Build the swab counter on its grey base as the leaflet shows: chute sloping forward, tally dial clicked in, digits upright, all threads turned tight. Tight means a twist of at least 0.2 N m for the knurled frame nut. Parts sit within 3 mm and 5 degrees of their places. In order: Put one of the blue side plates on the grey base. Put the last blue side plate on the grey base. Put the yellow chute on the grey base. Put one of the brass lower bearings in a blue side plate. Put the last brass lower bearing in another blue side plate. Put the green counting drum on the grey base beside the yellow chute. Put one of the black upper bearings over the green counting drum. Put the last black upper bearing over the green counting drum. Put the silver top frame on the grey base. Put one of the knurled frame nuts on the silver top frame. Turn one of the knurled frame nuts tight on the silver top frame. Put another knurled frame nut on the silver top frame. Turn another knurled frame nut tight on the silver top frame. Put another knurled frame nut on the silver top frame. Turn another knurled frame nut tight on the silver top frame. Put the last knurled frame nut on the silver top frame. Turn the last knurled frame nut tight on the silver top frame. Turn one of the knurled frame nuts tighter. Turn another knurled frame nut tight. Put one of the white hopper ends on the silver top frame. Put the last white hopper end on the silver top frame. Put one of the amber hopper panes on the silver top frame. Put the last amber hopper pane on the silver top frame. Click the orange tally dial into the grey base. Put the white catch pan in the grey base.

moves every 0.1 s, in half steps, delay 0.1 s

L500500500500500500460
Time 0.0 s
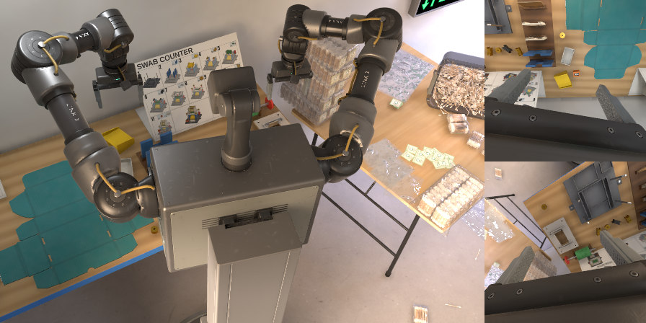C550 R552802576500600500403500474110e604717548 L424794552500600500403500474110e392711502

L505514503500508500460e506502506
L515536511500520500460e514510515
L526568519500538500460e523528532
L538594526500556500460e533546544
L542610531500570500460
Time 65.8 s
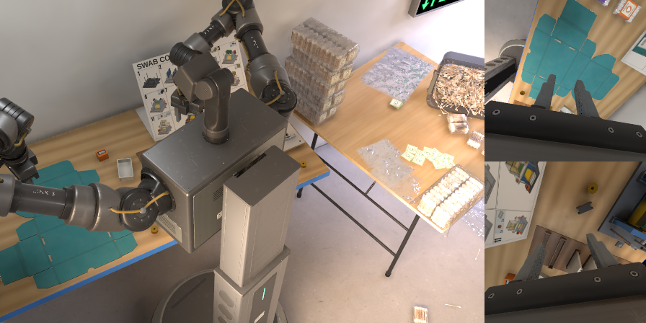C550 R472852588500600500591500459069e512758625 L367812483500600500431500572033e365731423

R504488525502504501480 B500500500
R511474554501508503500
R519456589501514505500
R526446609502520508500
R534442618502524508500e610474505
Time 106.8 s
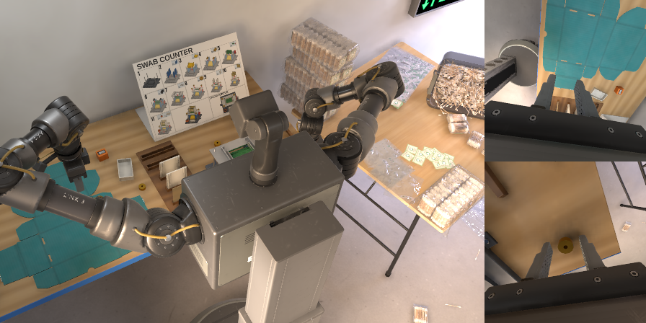C550 R576886573500600499596500526045e626781573 L401812488500600500454500589033e382731431

hold
hold
R500500500500500500460
R500498500500500500460
R500498500500500500460
R500500500502500501464
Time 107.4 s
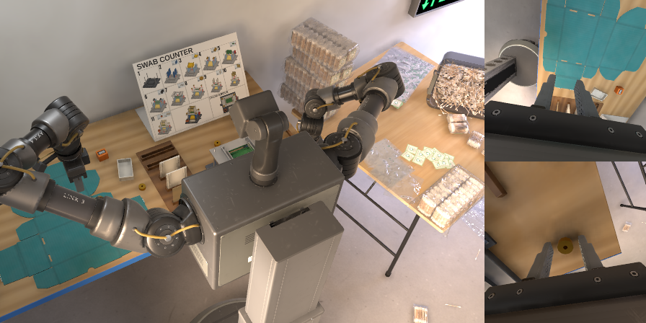C550 R576886573500600500596500526028e626781573 L401812488500600500454500589033e382731431

hold
hold
R500486500
R497460501
R478430506500484500500
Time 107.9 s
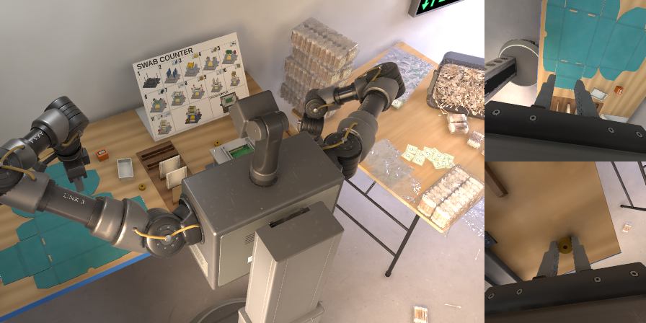C550 R576884573500600500596500526022e627780572 L401812488500600500454500589033e382731431

R450412511498456499500e463448520 Le500500500
R422404516499424497500e432438535
R402408518501402498500e409436538
R391418514500388500500
R390432507498386499500
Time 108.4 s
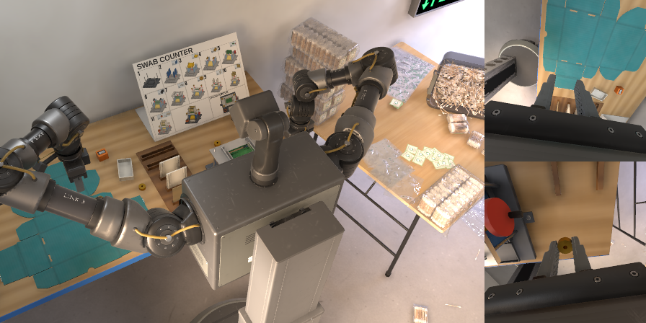C550 R560863576500600501569500573022e612766579 L401812488500600500454500589033e382732431

R393448499500384500500
R395462495500384500500e391466518
R395474491500384500500e394468513
R395478486500386500500e395472507
R398482481499386502500e401478501
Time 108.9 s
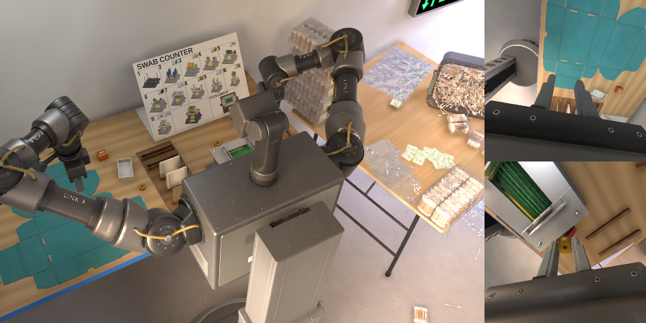C550 R534852576501600500476500597022e585757583 L401812488500600500454500589033e382731431

R402482479499384502500e402478495
R408484475500384500500
R411484470500384500500
R415486468500388500500
R418486467500398500500
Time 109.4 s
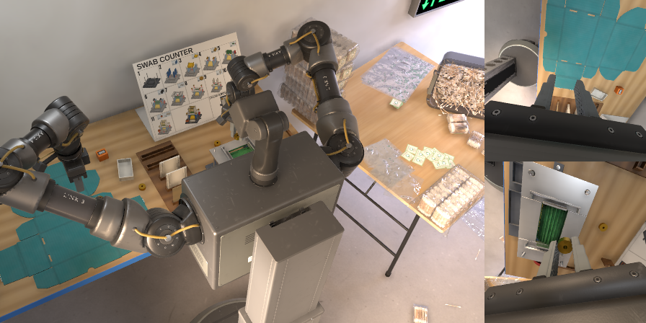C550 R510848569500600500406500533022e561752580 L401812488500600500454500589033e382731431

R427492470499422502500
R440502480499454502500
R460508489499480502500
R481508496502494501500
R496502500
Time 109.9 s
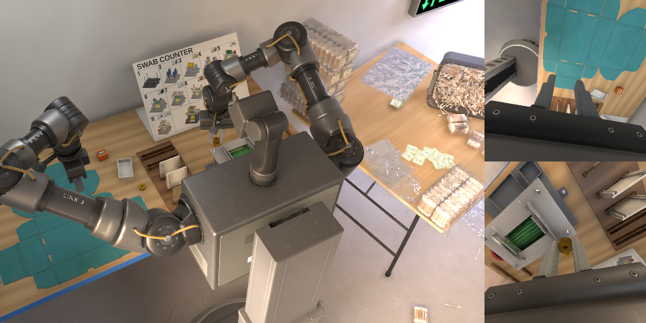C550 R495848564500600500401500486022e549752577 L401812488500600500454500589033e382731431

hold
hold
hold
hold
R500518500
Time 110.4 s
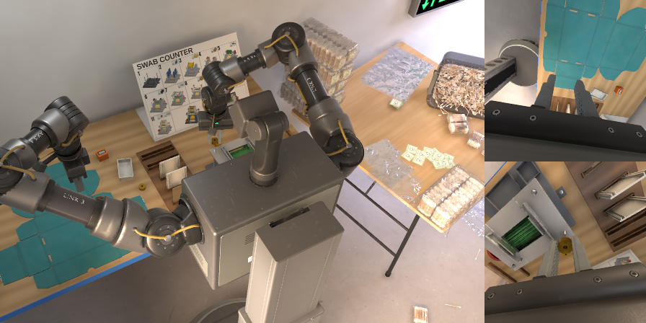C550 R495848564500600501401500486022e549752577 L401812488500600500454500589033e382731431

R503532499
R503536499
R500526500
R500518500e492506498
R500510500
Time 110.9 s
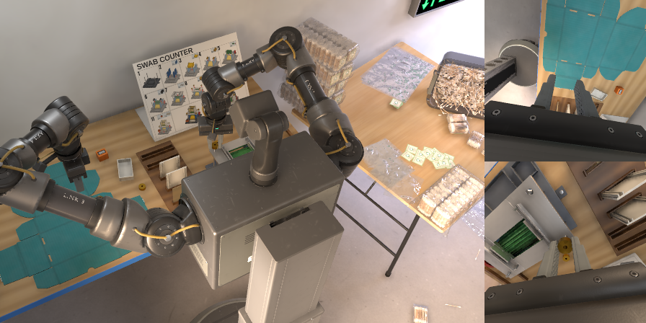C550 R495855564500600501401500486022e547756577 L401812488500600500454500589033e382731431

R500506500
R500506500
R500506500
R500508500
R500510500
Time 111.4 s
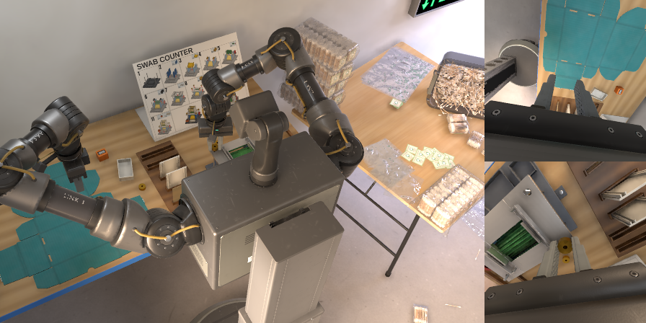C550 R495856564500600501401500486022e547757577 L401812488500600500454500589033e382732431

R500512500500508500500
R500510500500546500500
R502506501500590500500
R502508501500616500500
R502508501500622500500
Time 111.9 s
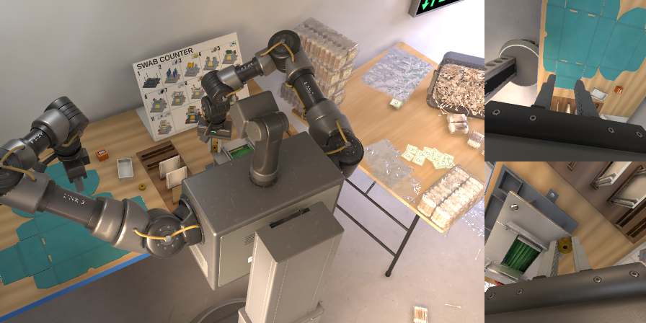C550 R495858564500600501406500535022e547761578 L401812488500600500454500589033e382732431

R502508501500624500500
R502508501500624500500e501520503
R502508501500624500500e498500499
R502508501500626500500e498500499
R502508501500624500500e498504499
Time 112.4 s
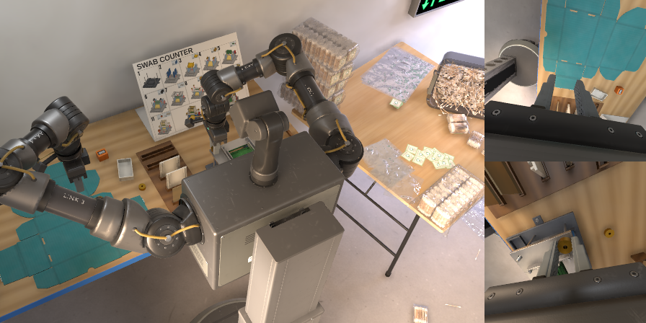C550 R495858564500600500484500599022e548763579 L401812488500600500454500589033e382732431

R502508501500622500500e498502499
R502508501500624500500
R500508500500624500500e501516503
R500508500500624500500e499508502
R500508500500624500500e500504500
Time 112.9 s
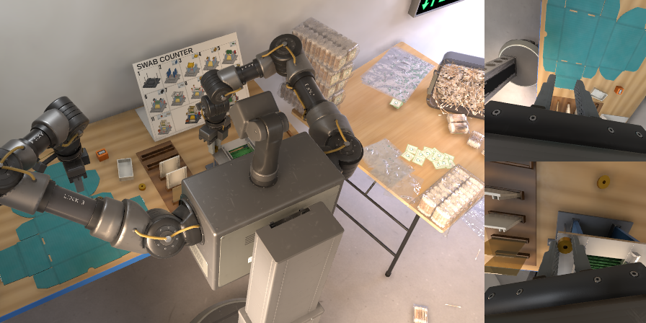C550 R495858564500600500578500563022e548764579 L401812488500600500454500589033e381731431

R501508498500624500500e500504500
R501508498500624500500e502502501
R500508500498624499500e501510503
R500508500498624499500e503510502
R500508500500624500500e502504501
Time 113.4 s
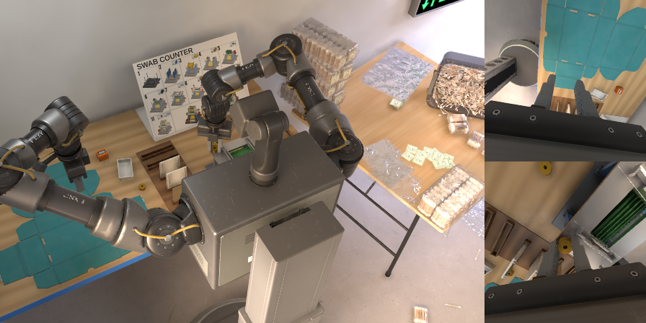C550 R495858564500600499593500464022e549764579 L401812488500600500454500589033e381731431

R500508500500624500500e502506501
R500508500500622500500e502504501
R500508500500624500500e498502499
R500508500500624500500e502506501
R500508500500624500500e499506502
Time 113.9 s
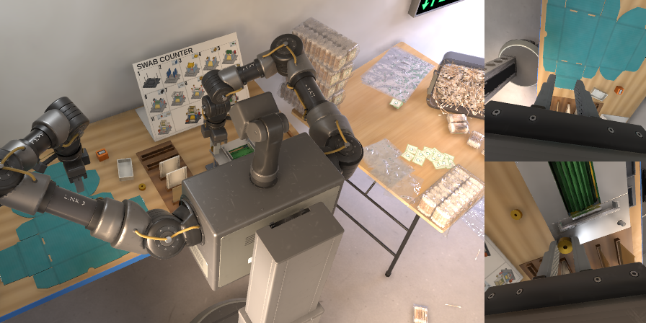C550 R495858564500600500515500401022e549764579 L401812488500600500454500589033e382732431

R500508500500624500500e499504502
R500508500500616500500e499508502
R500506500500576500500e500508500
R500506500500534500500
hold
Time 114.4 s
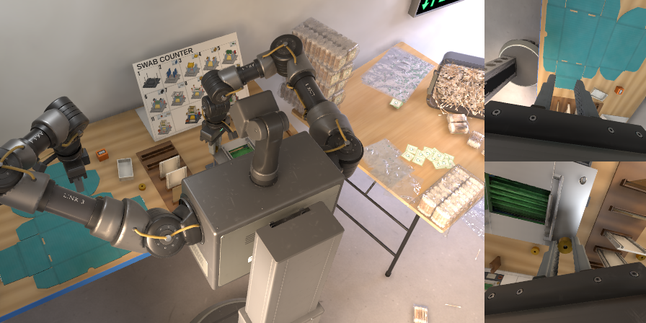C550 R495858564500600500443500418022e549764579 L401812488500600500454500589033e382732431

hold
hold
R500496500500490500510
R500488500500472500506
R500486500500436500500
R501490498500402500500
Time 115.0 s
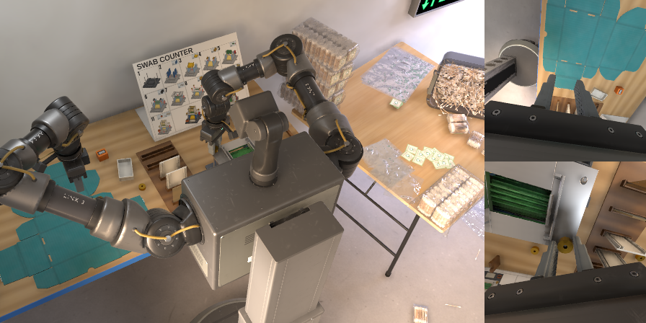C550 R495857564500600500453500411032e549763579 L401812488500600500454500589033e382732431

R501498498500384500500e494474494
R500500500501380498500
R499500502501380498500
R500500500500380500500
R500500500500380500500e494480494
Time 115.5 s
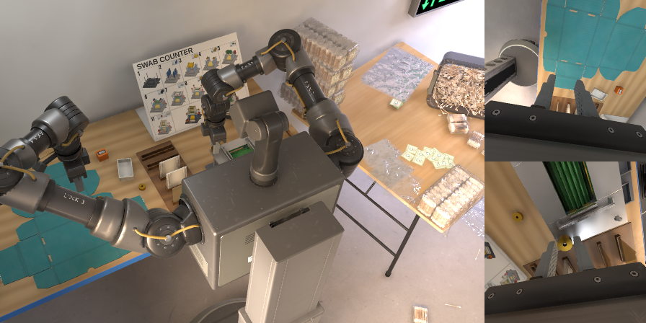C550 R495856564500600500548500412028e547757577 L401812488500600500454500589033e382732431

R503500499500378500500
R500500500500378500500e490474490
R500500500500378500500
R500498500500378500500
R500498500500378500500e490476490
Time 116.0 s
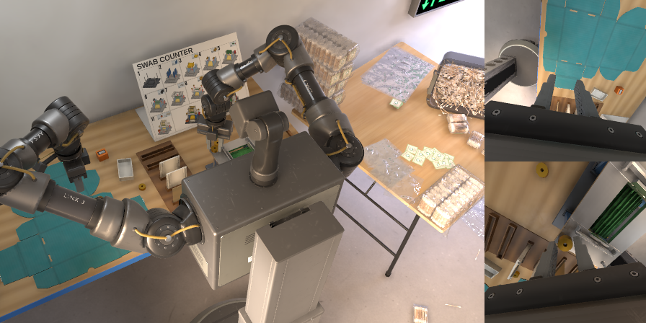C550 R495856564500600500600500497028e545752575 L401812488500600500454500589033e382732431

R503500499500378500500
R502500501500378500500
R500500500500378500500e498498499
R500500500500378500500
R500500500500378500500e500500500
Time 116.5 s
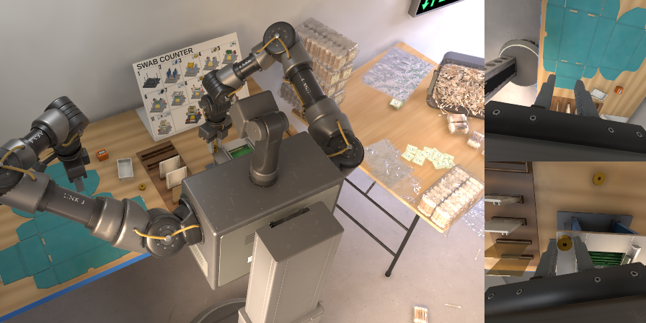C550 R495856564500600500553500585028e543749574 L401812488500600500454500589033e382731431

R500500500500378500500e498500499
R500500500500378500500
R500500500500378500500e502502501
R500506500500376500500
R500514500500382500500e503518506
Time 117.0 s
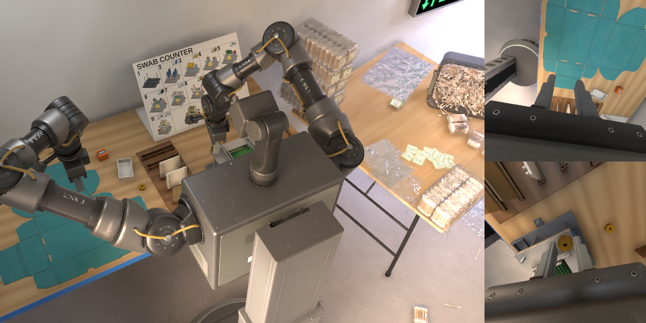C550 R495856564500600500453500588028e543749574 L401812488500600500454500589033e382732431

R500512500500422500500e501516505
R503506499500466500500e503516506
hold
hold
R500500500500500500500
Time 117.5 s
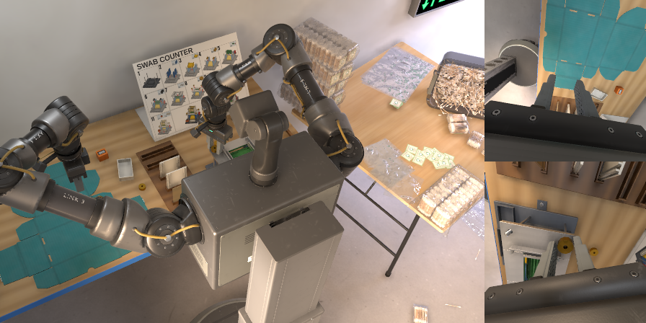C550 R495858564500600500419500558028e543751575 L401812488500600500454500589033e382731431

hold
hold
R500500500500508500472
R500500500500524500500
R500500500500560500500
R500500500500596500500
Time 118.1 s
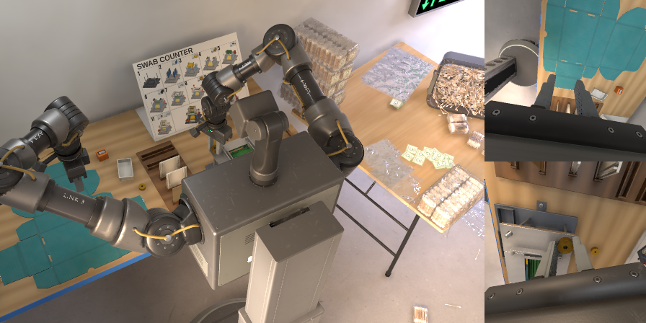C550 R495858564500600500425500567022e544752575 L401812488500600500454500589033e382731431

R500500500500618500500
R500500500500624500500e509518508
R500500500500624500500
R500500500500622500500
R500500500500620500500
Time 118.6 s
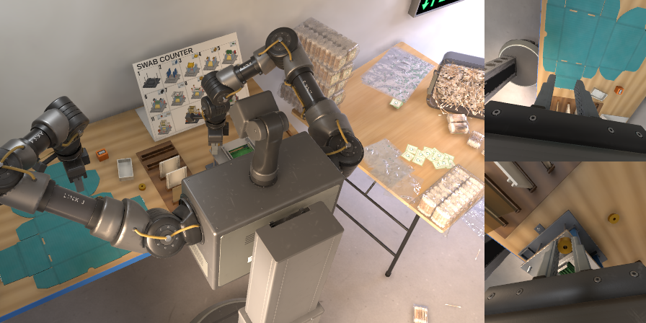C550 R495858564500600500516500599022e546758577 L401812488500600500454500589033e382732431

R500500500500622500500
R500500500500622500500e508518507
R500500500500622500500
R500500500500622500500
R500500500500622500500
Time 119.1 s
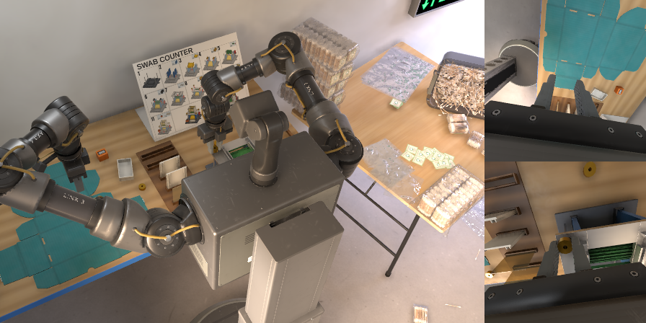C550 R495858564500600500593500536022e548763579 L401812488500600500454500589033e382731431

R500500500500622500500e500502500
R500500500500622500500e498494499
R500500500500622500500
R500500500500624500500e498496499
R500500500500622500500
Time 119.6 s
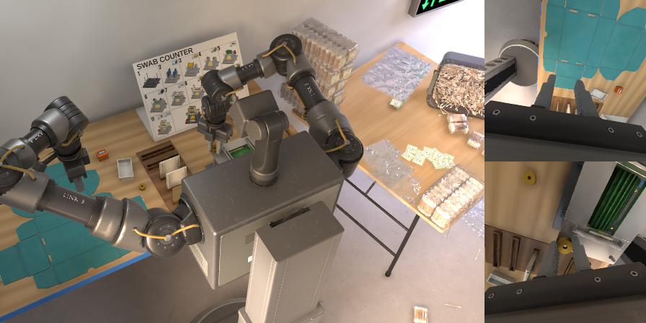C550 R495858564500600500577500437022e549765579 L401812488500600500454500589033e381731431

R500500500501622498500e498496499
R500500500501622498500e497494498
R500500500501622498500
R500500500500622500500e502506501
R500500500500614500500
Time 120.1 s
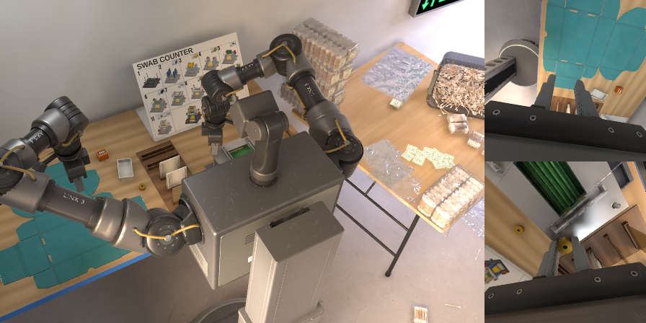C550 R495858564500600500484500401022e549765579 L401812488500600500454500589033e382731431

R500500500500576500500
R500500500500532500500
hold
hold
R500492500500490500510e498478496
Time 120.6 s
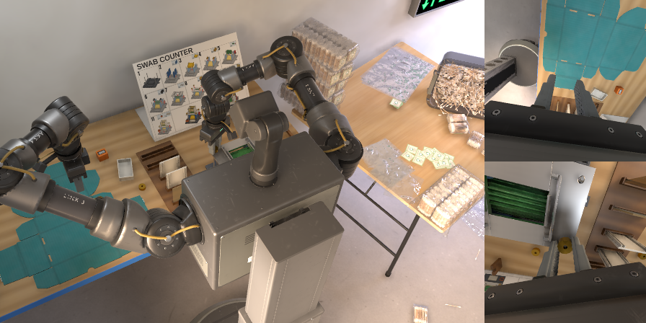C550 R495858564500600500443500418022e549766579 L401812488500600500454500589033e382732431

R500484500500472500506e492464493
R500482500500436500500e495456493
R501492498500402500500
R503500499500384500500
R500500500500380500500
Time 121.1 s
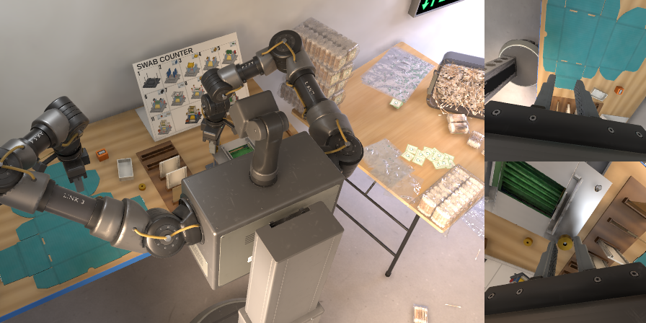C550 R495856564500600500489500401028e548759578 L401812488500600500454500589033e382732431

R502500501500378500500
R500500500500378500500
R500500500500378500500
R500500500500378500500
R500498500500380500500e492474491
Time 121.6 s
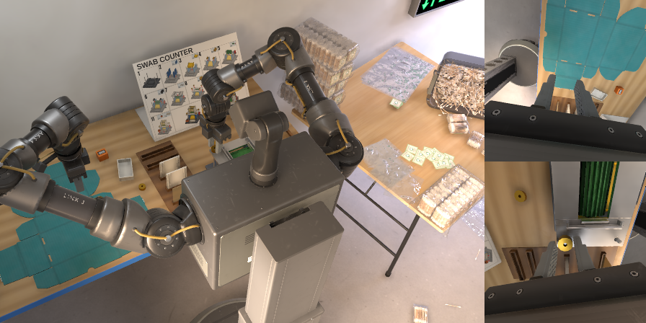C550 R495856564500600500580500440028e546755577 L401812488500600500454500589033e382732431

R500500500500378500500
R500500500500378500500
R501500498500378500500
R501498498500380500500e490474490
R502498501500380500500
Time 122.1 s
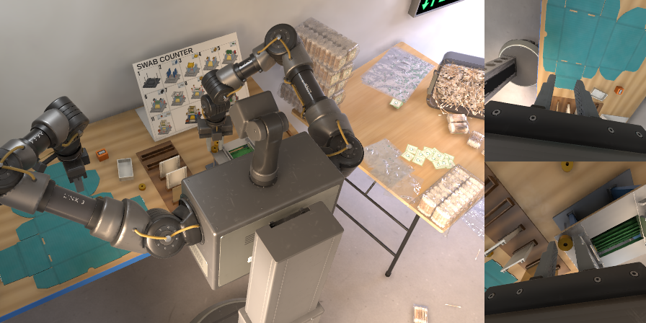C550 R495856564500600500592500539028e544750574 L401812488500600500454500589033e382732431

R500500500500378500500e496490495
R500500500500378500500e505506503
R500500500500380500500
R502500501500378500500e502500501
R500500500500380500500
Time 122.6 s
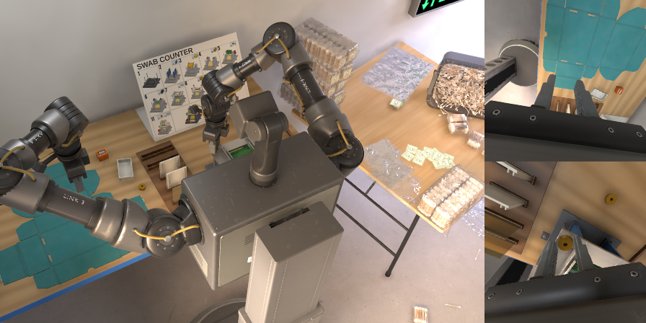C550 R495856564500600500513500599028e543748573 L401812488500600500454500589033e382732431

R500500500498378499500e502500501
R500506500500376500500e502510504
R500514500500382500500
R500514500500422500500
R500506500500466500500
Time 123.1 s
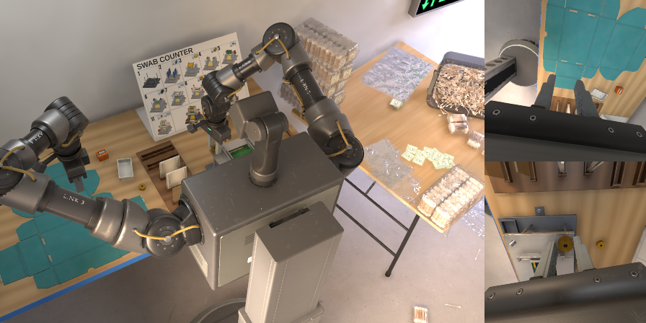C550 R495858564500600500422500563028e542749573 L401812488500600500454500589033e382732431

hold
hold
hold
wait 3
R503500499
hold
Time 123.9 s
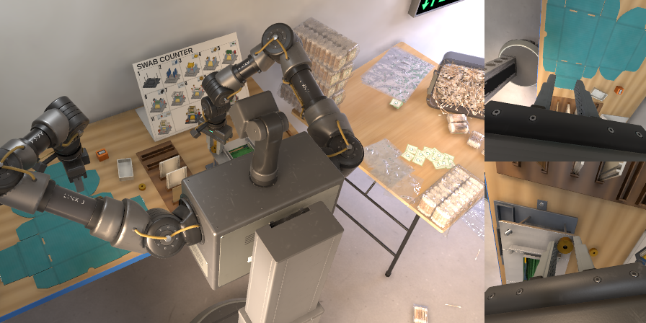C550 R495858564500600500418500558028e542749574 L401812488500600500454500589033e382732431

hold
R500500500
hold
R500500500500504500472
R500500500500512500500
R500500500500540500500
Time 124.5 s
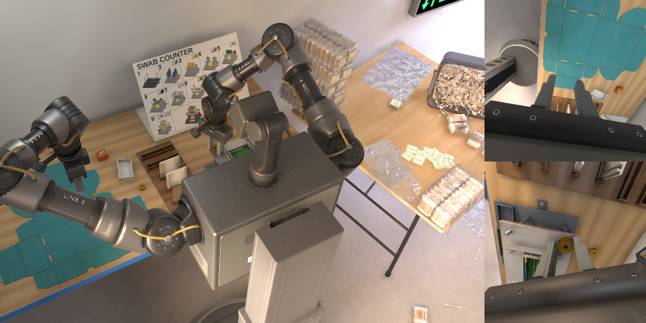C550 R495858564500600500419500559027e543750574 L401812488500600500454500589033e382732431

R501500498498580499500
R501500498500610500500
R501500498500622500500
R501500498500622500500e510520510
R500500500500622500500
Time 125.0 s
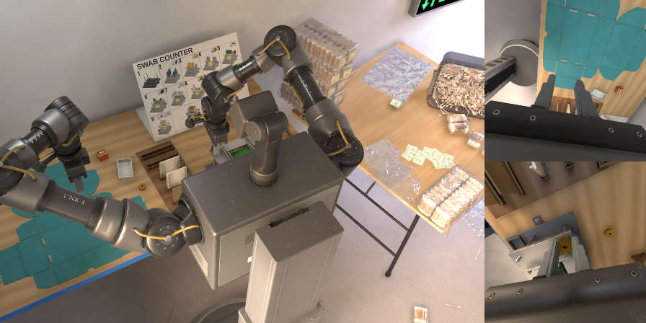C550 R495858564500600500484500599022e545755576 L401812488500600500454500589033e382732431

R500500500500624500500
R500500500500622500500
R500500500500622500500e508522507
R502500501500624500500
R502500501500622500500
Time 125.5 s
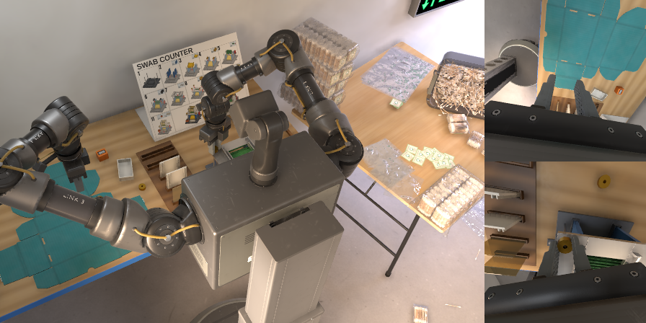C550 R495858564500600500578500563022e547761578 L401812488500600500454500589033e382731431

R502500501500622500500e510516506
R502500501500624500500
R502500501500624500500
R502500501500624500500e502500501
R502500501500624500500
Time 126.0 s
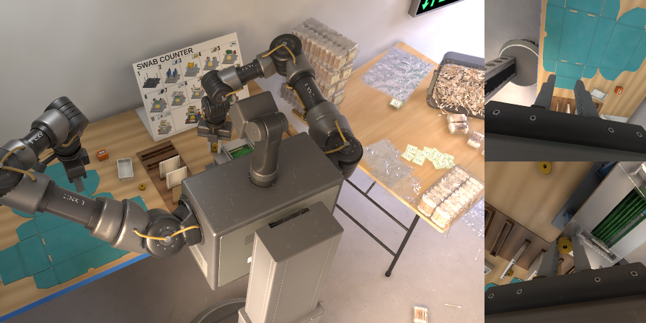C550 R495858564500600500593500464022e549765579 L401812488500600500454500589033e382732431

R502500501501624498500e498496499
R503500502501622498500e498494499
R503500502501622498500
R504500500501624498500e498498499
R504500500501624498500e497494498
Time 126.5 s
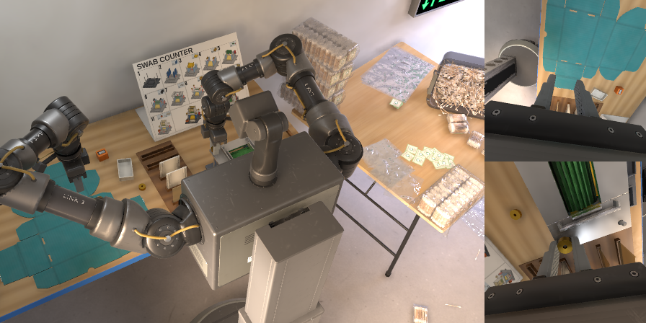C550 R495858564500600500514500401022e549765579 L401812488500600500454500589033e382732431

R504500500501622498500
R503500499501598498500
R503500499500552500500
hold
hold
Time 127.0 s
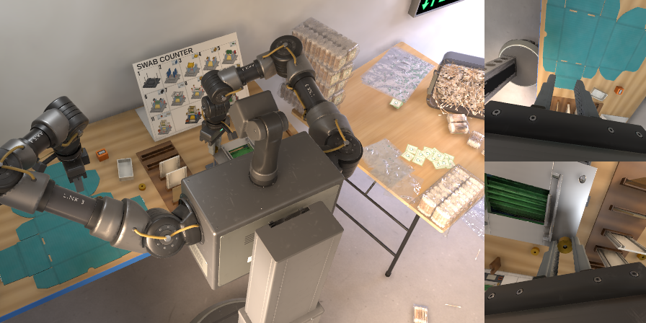C550 R495858564500600500442500418022e549766579 L401812488500600500454500589033e382732431

hold
R503490499500488500510
R503484499500472500506e498476496
R503482499500434500500
R502490497500400500500
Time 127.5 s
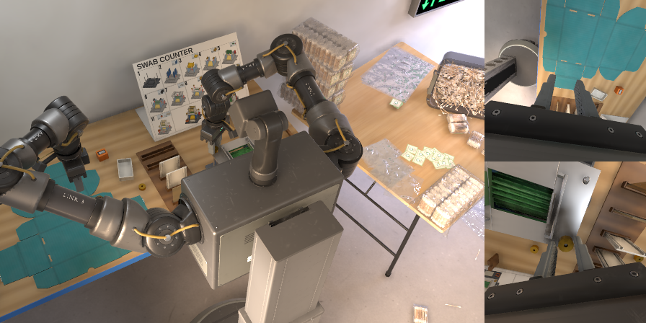C550 R495856564500600500459500409028e549762579 L401812488500600500454500589033e382731431

R501498498500380500500
R500500500501378498500e491476492
R499500502501378498500
R500500500500376500500
R500498500500378500500e492478493
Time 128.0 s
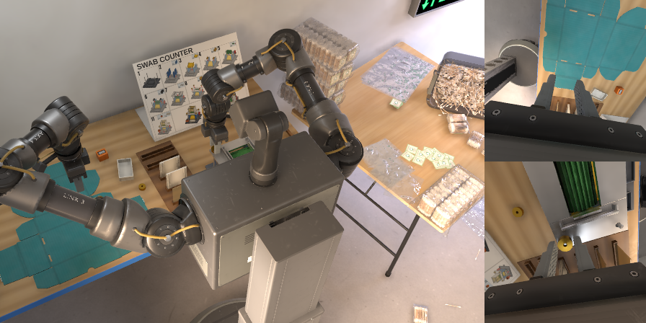C550 R495856564500600500558500419028e547758578 L401812488500600500454500589033e382732431

R501500498500376500500
R500500500500376500500e488472489
R500500500498376499500
R500498500500376500500
R500500500500376500500
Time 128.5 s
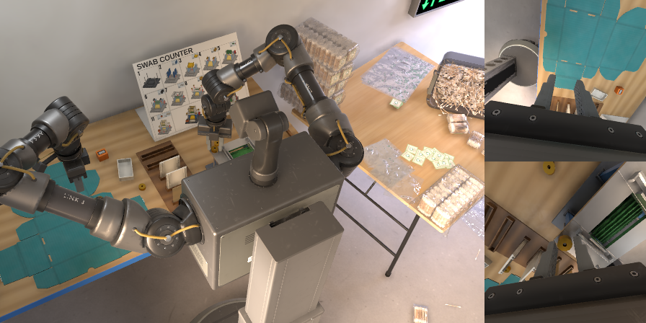C550 R495856564500600500599500511028e545752575 L401812488500600500454500589033e382732431

R503500499500378500500e488476489
R502500501500378500500
R500498500500378500500e499492497
R498502499500376500500
R500508500500376500500e502510504
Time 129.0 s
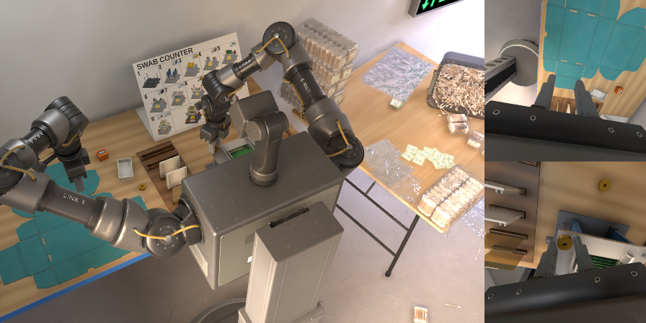C550 R495856564500600500539500592028e543749574 L401812488500600500454500589033e382732431

R500514500500380500500e498512503
R500514500500422500500e498512503
R500506500500466500500e497504501
hold
hold
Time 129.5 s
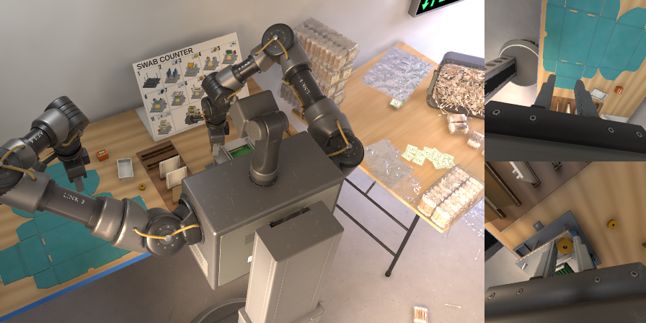C550 R495858564500600501483500598028e543750574 L401812488500600500454500589033e382731431

hold
R502500501500510500472
R500500500500526500500
R500500500500562500500
R500500500500598500500e509516508
R500500500500618500500
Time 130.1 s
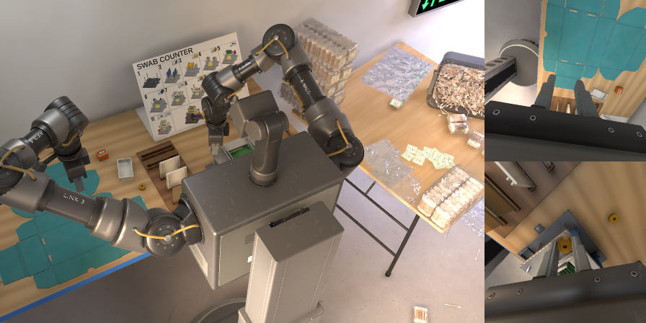C550 R495858564500600500511500599022e544752575 L401812488500600500454500589033e382732431

R500500500500624500500
R500500500500626500500e508524509
R500500500500626500500
R501500503500624500500
R501500503500624500500e508522507
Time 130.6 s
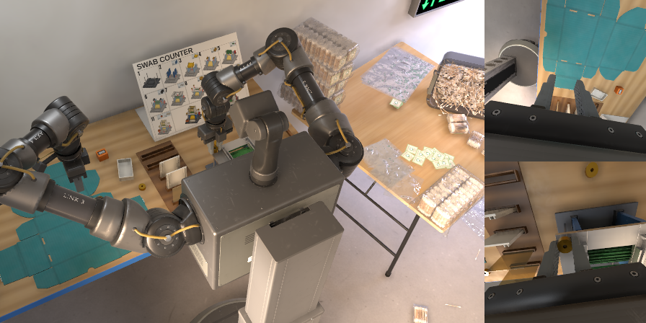C550 R495859564500600500592500539022e546759577 L401812488500600500454500589033e382731431

R501500503502624501500
R502500501502624501500
R503500502500626500500e510518506
R503500502500626500500
R503500502500626500500
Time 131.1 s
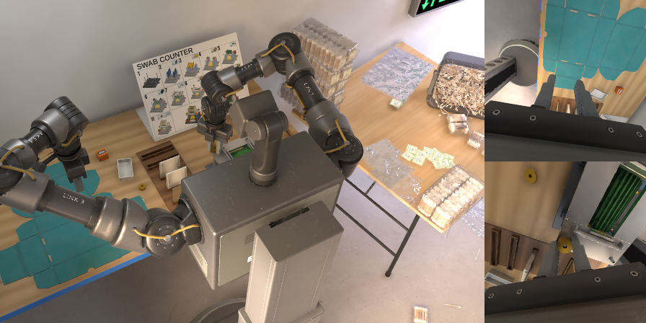C550 R495859564500600500579500439022e548763579 L401813488500600500454500589033e382732431

R503500502500624500500e500502500
R503500502500624500500
R504500500501624498500e498496499
R504500500501624498500e498494499
R504500500501616498500
